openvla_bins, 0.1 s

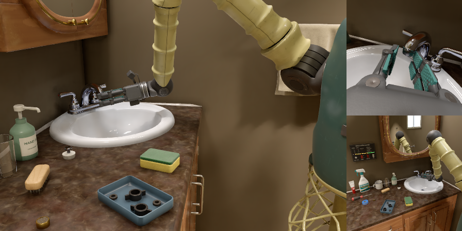R -267 -63 1214, -97 23 -2, -6 -15 99, 39. Camera 397, 1 -95 -31

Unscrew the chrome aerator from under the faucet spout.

128 128 129 124 106 124 86
